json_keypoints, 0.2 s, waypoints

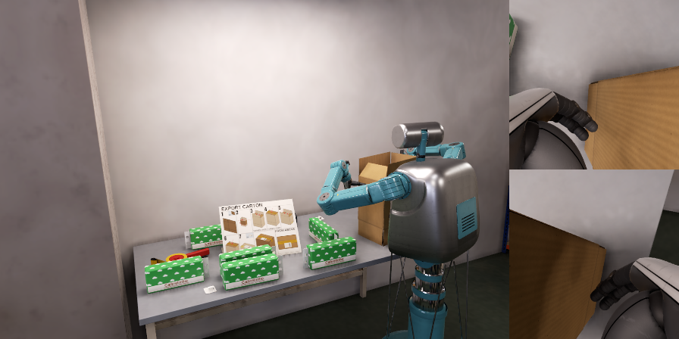R 377 -435 1049, -56 73 -40, 48 -11 -87, 78, tips 15 0 125, 21 93 125, 4 93 125. L 399 -25 1050, -63 -67 -40, -49 -6 87, 78, tips 16 0 124, 21 -93 125, 4 -93 125. Base. Camera -745 1531 1607, 80 -57 -21, -59 -81 -5
{"right": {"points": [444.2, -522.5, 1097.0, 353.7, -429.8, 1092.1, 400.8, -440.2, 1006.7], "thumb": [15.3, 0.1, 124.5], "index": [20.9, 93.2, 125.3], "middle": [4.2, 93.0, 125.4]}, "left": {"points": [475.0, 54.7, 1097.5, 375.4, -28.0, 1092.2, 423.4, -22.3, 1007.0], "thumb": [15.7, -0.1, 124.3], "index": [20.8, -93.3, 125.2], "middle": [4.1, -92.9, 125.1]}, "base": [0.0, 0.0, 0.000]}

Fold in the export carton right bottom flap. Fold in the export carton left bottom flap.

{"right": {"points": [431.8, -525.9, 1130.1, 342.6, -434.3, 1109.1, 402.3, -445.9, 1032.5], "thumb": [15.1, 0.4, 124.5], "index": [20.8, 93.1, 125.4], "middle": [4.2, 93.3, 125.4]}, "left": {"points": [462.1, 59.7, 1130.2, 363.7, -22.2, 1109.5, 424.7, -17.1, 1032.6], "thumb": [15.6, -0.2, 124.3], "index": [20.6, -93.4, 125.1], "middle": [4.2, -93.1, 125.1]}, "base": [-0.2, 0.1, 0.000]}
